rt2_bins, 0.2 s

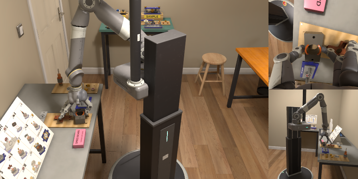R 230 369 875, 0 1 -100, 44 90 1, 49, tips 0 -38 176, 30 114 166, 0 35 178, -30 113 167. Base. Camera -1010 834 1863, 69 -49 -54, -58 -82 -1

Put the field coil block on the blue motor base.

0 128 128 128 128 128 128 197 128 129 128 128 127 129 128 128 128 128 126 130 128 128 128
